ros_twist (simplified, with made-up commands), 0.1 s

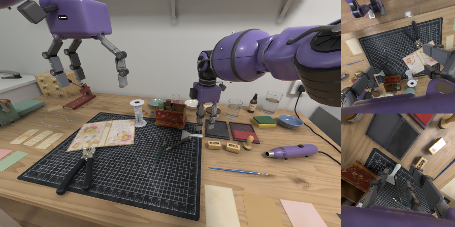R 771 -5 93, 0 0 -100, -91 -41 0, 54. L 533 267 318, 0 0 -100, 0 100 0, 128. Camera 240 19 435, 84 18 -51, 21 -98 0

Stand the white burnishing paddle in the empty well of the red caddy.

right_twist: {linear: {x: 0.000, y: 0.000, z: -0.069}, angular: {x: 0.00, y: 0.00, z: 0.00}}
right_gripper: {position: 0.041}
left_twist: {linear: {x: 0.000, y: 0.000, z: 0.000}, angular: {x: 0.00, y: 0.00, z: 0.00}}
left_gripper: {position: 0.128}
